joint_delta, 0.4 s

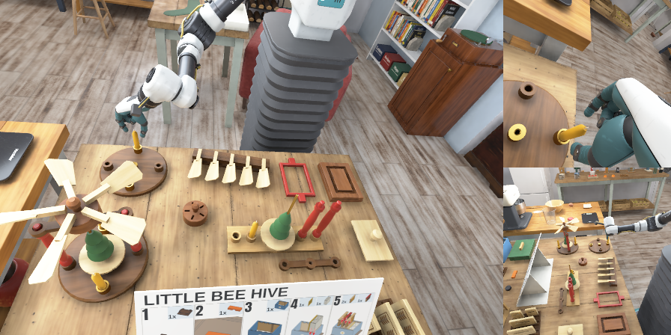R joints -1 44 86 9 -99 109, 308 -604 110, 0 0 -100, -39 -92 0, 25, tips 15 19 124, 15 75 125, 7 43 73, -10 40 63, -22 40 58. Torso joints 441. Base. Camera 976 -423 714, -64 21 -74, 13 98 17

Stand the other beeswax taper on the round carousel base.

R486546620532465433501t500499500i500501499m500500502r500500502l501499501
